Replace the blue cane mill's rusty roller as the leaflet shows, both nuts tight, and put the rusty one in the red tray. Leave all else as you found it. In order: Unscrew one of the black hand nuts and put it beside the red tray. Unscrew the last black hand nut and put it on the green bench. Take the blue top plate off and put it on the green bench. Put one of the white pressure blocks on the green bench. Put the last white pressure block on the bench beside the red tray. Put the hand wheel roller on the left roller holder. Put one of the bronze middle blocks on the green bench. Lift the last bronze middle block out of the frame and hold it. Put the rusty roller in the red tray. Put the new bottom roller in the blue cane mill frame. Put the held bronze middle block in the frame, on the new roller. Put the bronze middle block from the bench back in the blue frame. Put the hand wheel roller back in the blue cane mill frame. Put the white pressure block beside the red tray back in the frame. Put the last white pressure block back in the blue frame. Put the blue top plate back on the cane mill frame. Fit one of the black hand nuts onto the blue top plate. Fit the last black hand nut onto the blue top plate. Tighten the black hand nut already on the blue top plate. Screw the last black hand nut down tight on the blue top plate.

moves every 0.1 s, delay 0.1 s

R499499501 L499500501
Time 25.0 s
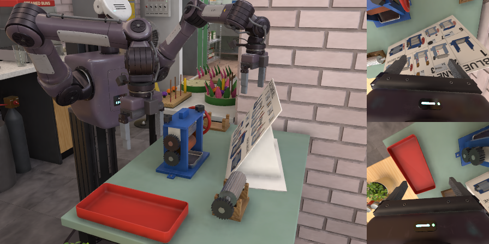C520 R473592455500600500564500577110e399517472 L563577535500600500564500577110e514513594

R499498501 L499499501
R499496501e503497500 L499496501e501498496
R499492501e503493499 L499492501e501493497
R499488501e503489499 L499488502e501490497
R499485501e504486500 L499485502e501487497
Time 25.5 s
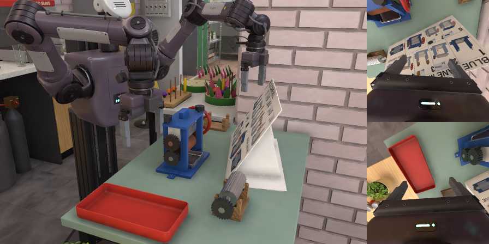C520 R473590455500600500564500577110e399515472 L563575535500600500564500577110e514511594

R500481501e504482500 L499482501e501483496
R500478501e504479500 L499479501e500481495
R499476501e504478501 L499475501e499480494
R499474501e503478501 L499474501e498480493
R499475501e504479501 L499476501e499480494
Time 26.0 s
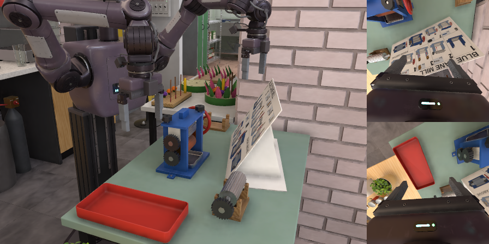C520 R473578455500600500564500577110e399505473 L563563535500600500564500577110e514501594

R499477501e504479501 L499478501e499481495
R499479501e504480500 L499479501e500481495
R500479501e504480500 L499479501e501481496
R499479501e504480500 L499479502e501481496
R499480501e503480500 L499480502e501481497
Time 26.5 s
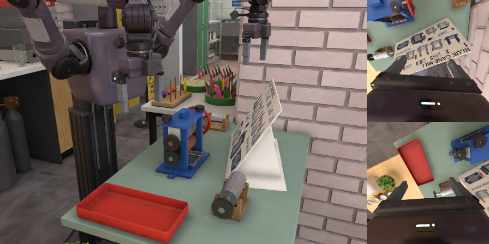C520 R473565455500600500564500577110e399491473 L563550535500600500564500577110e513487593

R499479502e503480500 L499479501e501481496
R499480502e504480499 L499480501e501481496
R499479501e504480500 L499479501e501481496
R499479501e504480500 L499480502e501481496
R500478501e504480500 L499479501e500481495
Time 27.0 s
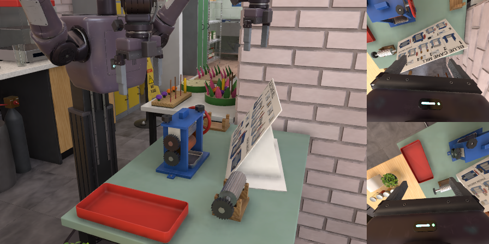C520 R473555455500600500564500577110e399482473 L563540535500600500564500577110e513478593

R499479501e504480500 L499479501e501481496
R499478501e504479500 L499478501e501481495
R499478501e504479500 L499479502e501481496
R499478501e504479500 L499478502e500481496
R499479501e504480500 L499479501e501481496
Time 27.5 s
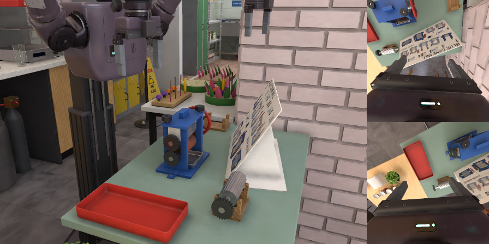C520 R473543455500600500564500577110e399470473 L563528535500600500564500577110e513466593

R499479502e504480500 L499479501e501481496
R499478502e504480500 L499479502e500481495
R499479501e504481500 L499480502e501482496
R500480501e504480500 L498480501e501482496
R499480501e504480500 L498480501e501481496
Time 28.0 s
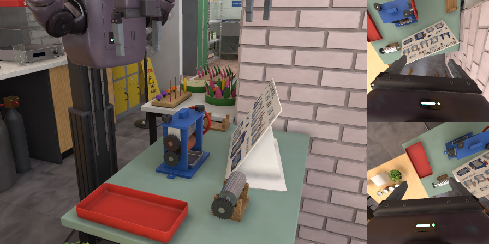C520 R473531455500600500564500577110e399459473 L563517535500600500564500577110e513455593

R499480501e504480499 L499480501e501481496
R499479501e504480499 L499479502e501481496
R499478501e504480500 L499479502e501481495
R499477501e504479501 L499478501e500481495
R499478502e504479500 L499479501e500481495
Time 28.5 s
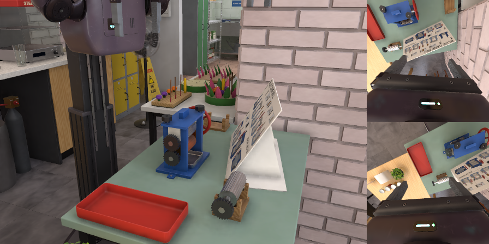C520 R473520455500600500564500577110e399447473 L563505535500600500564500577110e513443594

R499479502e504480500 L499479502e501481496
R499480501e504480500 L498480502e501482496
R499481501e504481499 L498482501e502482496
R499484501e504482498 L499485501e504483498
R499488501e504486498 L499488502e504487498
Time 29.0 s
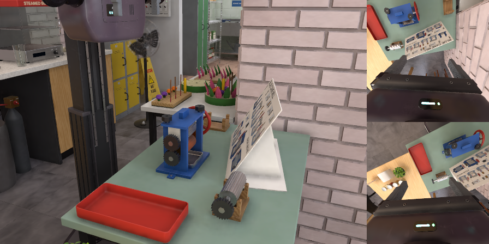C520 R473509455500600500564500577110e399436473 L563495535500600500564500577110e513432594

R499492501e504492499 L499492502e502493496
L499496502e500498495
R499497501 L499498501
hold
hold
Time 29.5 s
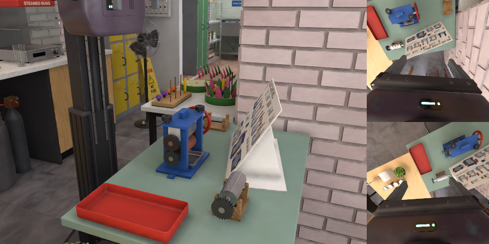C520 R473507455500600500564500577110e399432472 L563492535500600500564500577110e514428595

R499499502
B500496506
B500487521
B501476539
B501469551
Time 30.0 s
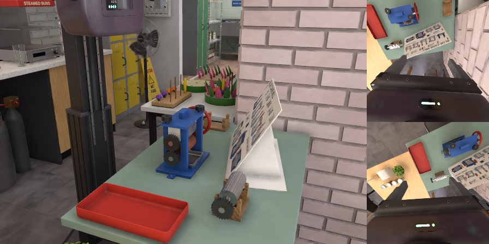C520 R478506456500600500559500580110e402432467 L563492541500600500559500580110e510428596

B501467554
B501471547
B501481532
B501493513
hold
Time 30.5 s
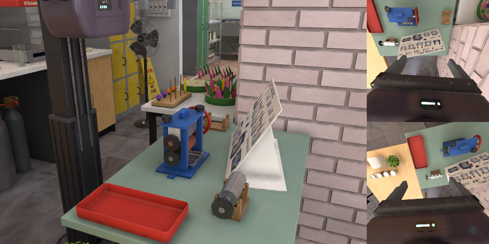C520 R486507452500600501548499588110e411432456 L557491549500600501547499588110e499428599

hold
hold
hold
hold
hold
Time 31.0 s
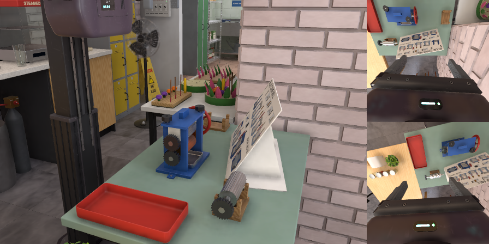C520 R487506455500600500548500588110e411432456 L559492551500600500548500588110e499428599

hold
hold
hold
hold
L498505503500502500500
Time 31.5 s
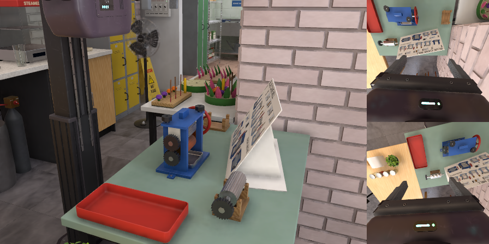C520 R487507454500600500548500588110e411432456 L559492550500600500548500588110e499428599

L497517505502506502500
L496533509504511504500e516514500
L495547512505517505500e523521505
L492560516505523507500e527526510
L487570520504527508500e529532514
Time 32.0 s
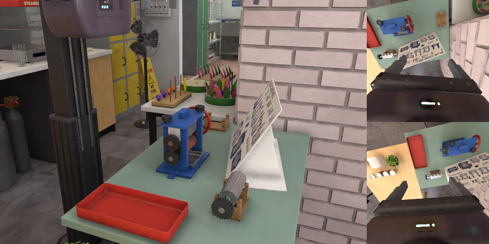C520 R487507454500600500548500588110e411432456 L557509554494600507565498576110e505433601

L480575521503531508500e529538519
L473576521501535508500e527543522
L468573520498536507500e524546525
L464569518495536506500e519549529
L462561516493536505500e512547532
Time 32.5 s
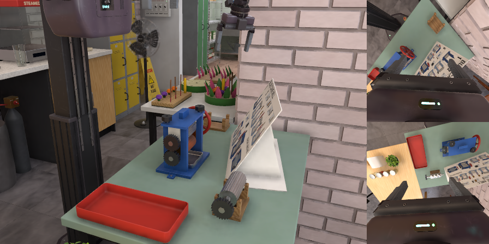C520 R487507454500600500548500588110e411431456 L545550565487598516597509522110e519454614

L462553515492534502500e506546532
L464543513491531500500e500541533
L467533511491527498500e495536532
L471524510492523497500e492532528
L476516508494519496500e492524523
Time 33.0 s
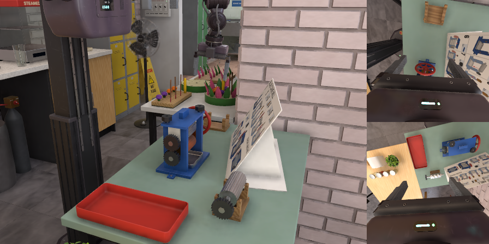C520 R487507454500600500548500588110e411432456 L524576573494600506591508459110e520480636

L482511507495515496500e492516518
L487507505496511497500e493512515
L491504503497506498500e495508509
L495501502499503499500e498503504
hold
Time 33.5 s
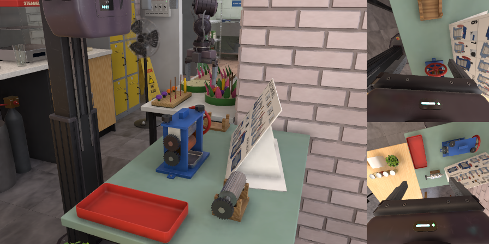C520 R487507454500600500548500588110e411432456 L518580575500600500582500443110e517486644

hold
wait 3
L498499500
L497499500
hold
hold
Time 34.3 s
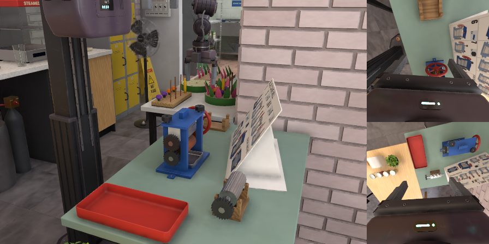C520 R487507454500600500548500588110e411432456 L518580575500600500582500442110e517486644

L499499500
R498501501500500500460
R498511508500498500460
R498522516500496500460
R499534524500494500460
R499543529500493500460e512512491
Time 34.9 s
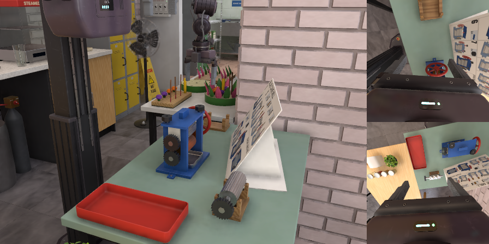C520 R487512458500600500545500589093e412433454 L518580575500600500582500442110e517486644

R498547532500492500468e516516490
R498547533500492499500e521523487
R499547533501492499500e525526488
R498548532501491500500e528527491
R498548533500491500500e531529495
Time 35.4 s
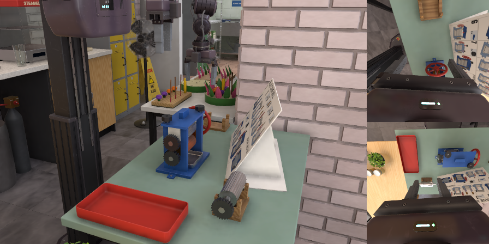C520 R487540476499600500530500595047e424447447 L518580575500600500582500442110e517486644

R498547533500492499500e532531498
R499547533500492499500
R498547532500492499500
R498546531501492500500
R498543529501492500500
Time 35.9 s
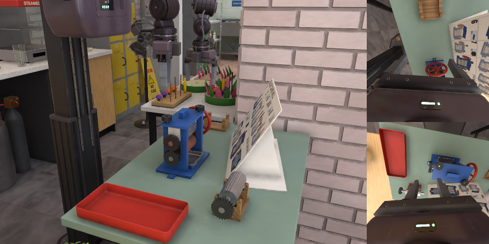C520 R487564492500600499516501599047e439459449 L518580575500600500582500442110e517486644

R499533523500494499500
R498522516500496499500
R498510508
R498503501
hold
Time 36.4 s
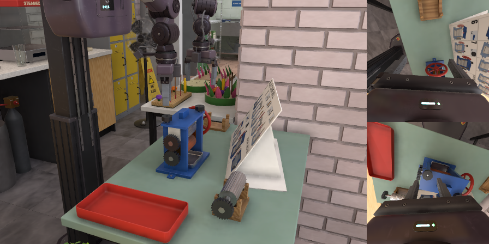C520 R487580504500600500506500600047e450469454 L518580575499600500582500442110e517486644

R498499499
R499500500
R499509500500499500500
R498519499500498500500e503520497
R498523499500498500500e502528495
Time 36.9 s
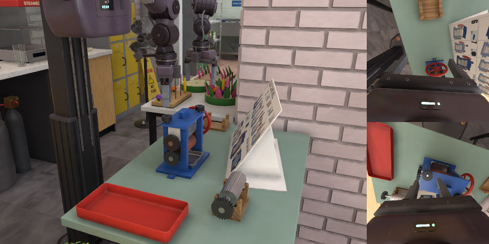C520 R487582504500600500506500600047e451470454 L518580575500600500582500442110e517486644

R499524499500498500500e503529498
R499523499500498499500e501528498
R498519500500498499500
R498511500
hold
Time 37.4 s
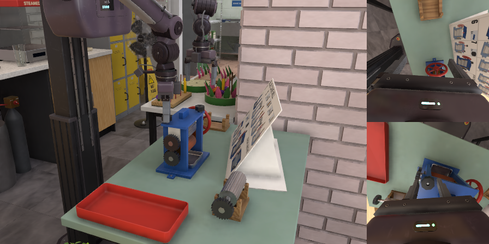C520 R487594503500600500502500600047e451484453 L518580575499600500582501442110e517486644

hold
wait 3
R498499499
R497499499
R497499499
hold
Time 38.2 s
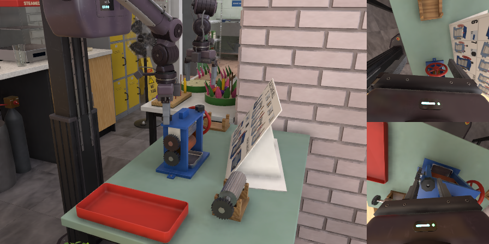C520 R487595503500600500501500600047e451484453 L518580575499600500582500442110e517486644

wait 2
R499499500500500500460 L499499500500500499460
R499499500500500500460 L499499500500500499460
R499499500500500500460 L498499500500500500460
R498500500500500500460 L498499500500500500460
R498500499500500500467 L499499499500500500460
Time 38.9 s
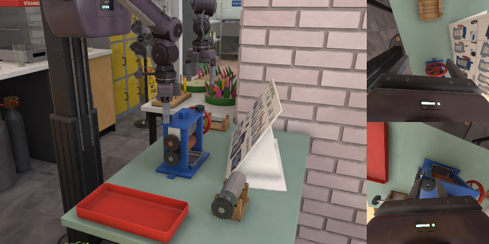C520 R487595503500600500501500600032e451484453 L518580575500600500582500442083e517486644

L499499499500500500471
hold
hold
hold
hold
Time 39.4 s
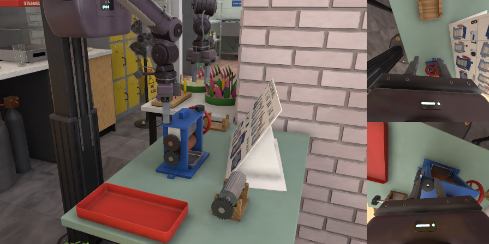C520 R487595503500600500501500600032e451484452 L518580575500600500582500442047e517486644

R498500499500491500500 L498500500500507500500
R498500499500475500500 L498500500500520500500
R498500499500461500500e506489507 L498499499500533500500
R498500499500452500500e505491506 L499499499500544499500
R498500499500447500500e502498502 L499499499500551499500
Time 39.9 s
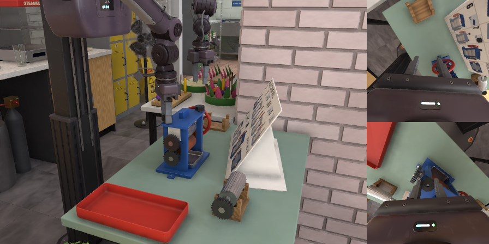C520 R487595503500600500460500592032e452482454 L518580575500600500555500417047e517486644

R498500499500446500500 L499499499500554500500
R498500500500446500500e502499502 L499500499500554500500
R498500500500446500500e501501501 L498501500500554499500
R498500500500447500500e501501501 L498500500500554499500
R497500500500446500500e500503500 L498500500501553500500
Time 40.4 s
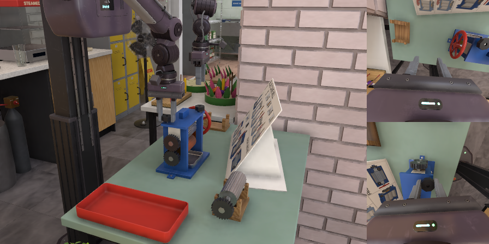C520 R487595503500600500401500514032e453480455 L518580575500600500458500409047e517485643

R497500500500446500500 L499500500501553500500e503495495
R497500500500446500500e501501501 L499500500500554500500
R497500500500446500500 L498501499500554500500
R496500500500447500500e500503500 L497502500500554500500
R496500500500447500500e500502499 L498502500500554500500e502495495
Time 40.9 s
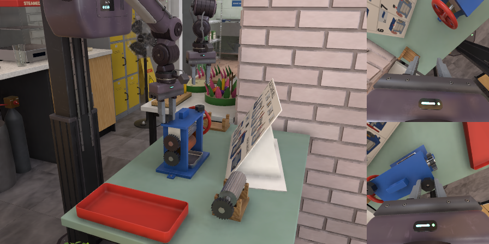C520 R487595503500600500444500417032e453480455 L518581575500600500400500499047e517483642

R496500500500447500500e499504498 L498503499500553500500
R496500499500446500500e501500501 L498505499500553500500
R496500499500446500500e500501500 L498507500500553500500
R496500499500446500500e500499500 L499509500500544499500
R496500499500447500500e500501500 L498513499500529499500
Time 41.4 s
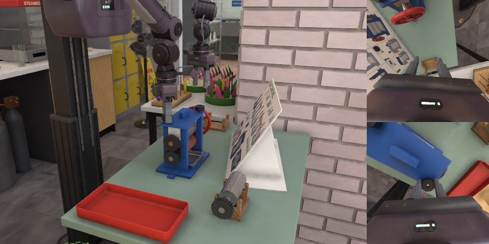C520 R487595503500600500532500405032e453480455 L518585575500600500436500577047e518481641

R496500498500447500500e500502500 L498512499500516500500
R496500498500447500500e500502500
R496500498500446500500e501500501 L498500499500501500500
R496500498500446500500e501500501
R497500498500451500500e500503500
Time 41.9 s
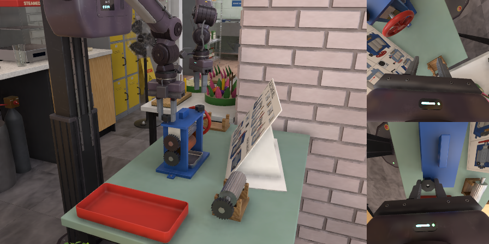C520 R487595504500600500597500477032e453479455 L518588575500600500454500589047e519482639

R497500498500459500500e498504497
R497500498500472500500
R497500498500487500500 L499499500
hold
hold
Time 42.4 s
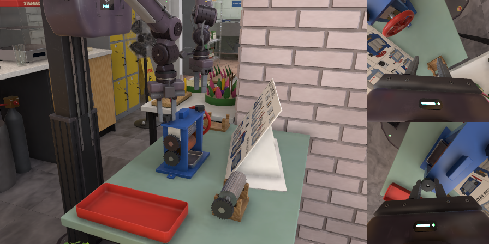C520 R487595504500600500595500530032e453480455 L518589575500600500454500589047e519482639

hold
hold
hold
L498499498
hold
hold
hold
R497500498500501500514
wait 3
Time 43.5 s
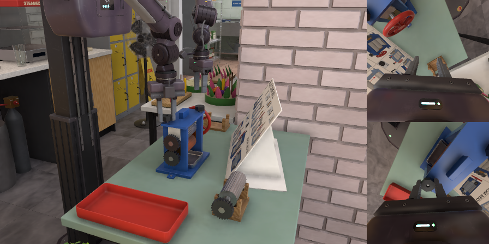C520 R487595504500600500595500530032e453480455 L518589575500600500454500589047e519482639

R499499499
L499499500
R500499500500509500500
R499499500500525500500 L499499500
R499500500500540500500
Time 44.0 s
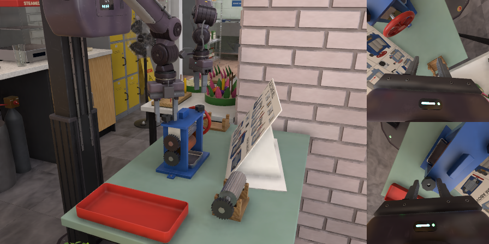C520 R487595503500600500597500525046e453480454 L518588575500600500454500589047e519482639

R499500500500549500500
R498499499500553500500
R498499499500554500500
R499500500500554500500
R499500500500554500500
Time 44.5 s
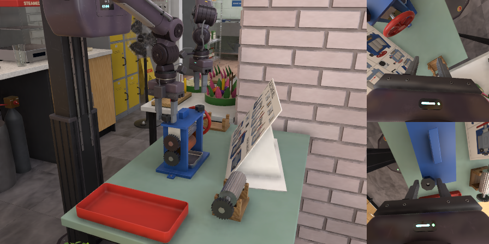C520 R487594503500600500579500439046e450488451 L518588575500600500454500589047e519482639

R498500500499554500500e497511498
R498499500499555500500
R499499500500555500500
R499499499500554499500
R498500500500554500500
